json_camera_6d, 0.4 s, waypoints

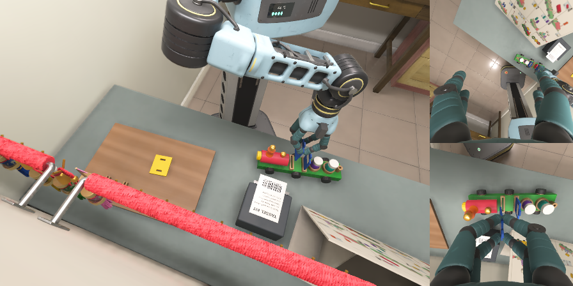R 238 6 634, -6 61 79, 98 17 -5, 0, tips 19 -6 130, 19 8 131, -19 8 130, -19 -7 130. L 519 -136 331, -3 51 86, -97 19 -14, 112, tips 19 66 131, 19 -66 131, -19 -66 131, -19 66 131. Base. Camera 1463, 3 -51 -86
{"right": {"position": [0.238, 0.006, 0.634], "rotation": [0.162, -0.772, 0.615, 0.985, 0.167, -0.051], "gripper": 0.000, "thumb": [0.019, -0.006, 0.130], "index": [0.019, 0.008, 0.131], "middle": [-0.019, 0.008, 0.130], "ring": [-0.019, -0.007, 0.130]}, "left": {"position": [0.519, -0.136, 0.331], "rotation": [0.235, 0.841, -0.487, -0.972, 0.189, -0.142], "gripper": 0.112, "thumb": [0.019, 0.066, 0.131], "index": [0.019, -0.066, 0.131], "middle": [-0.019, -0.066, 0.131], "ring": [-0.019, 0.066, 0.131]}, "base": [0.000, 0.000, 0.000]}

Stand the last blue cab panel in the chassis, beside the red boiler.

{"right": {"position": [0.241, 0.029, 0.675], "rotation": [0.161, -0.772, 0.615, 0.986, 0.158, -0.059], "gripper": 0.000, "thumb": [0.019, 0.005, 0.124], "index": [0.019, -0.011, 0.120], "middle": [-0.019, -0.010, 0.120], "ring": [-0.019, 0.011, 0.121]}, "left": {"position": [0.518, -0.136, 0.331], "rotation": [0.235, 0.841, -0.488, -0.972, 0.189, -0.142], "gripper": 0.112, "thumb": [0.019, 0.066, 0.131], "index": [0.019, -0.066, 0.131], "middle": [-0.019, -0.066, 0.131], "ring": [-0.019, 0.066, 0.131]}, "base": [0.000, 0.000, 0.000]}
